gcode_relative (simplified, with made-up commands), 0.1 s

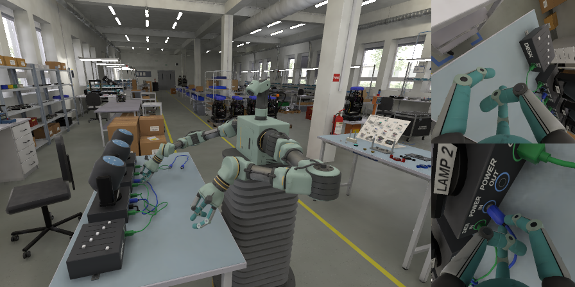R 672 -274 888, 65 0 -76, -76 0 -65, 19, tips 0 29 102, 10 5 146, -12 5 146. L 473 383 1019, 65 0 -76, 76 0 65, 36, tips 0 -28 102, 22 -12 147, -21 -13 147. Base. Camera 588 1050 1505, -27 -92 -29, -96 28 1

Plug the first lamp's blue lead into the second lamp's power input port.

T1 G91 G1 X-0.4 Y0.1 Z0.3 A0.0 B0.0 C0.0 S2.6
T1 M100 (index) -2.4 -1.3 -0.8
T2 G91 G1 X0.0 Y0.0 Z0.0 A0.0 B0.0 C0.0 S35.9
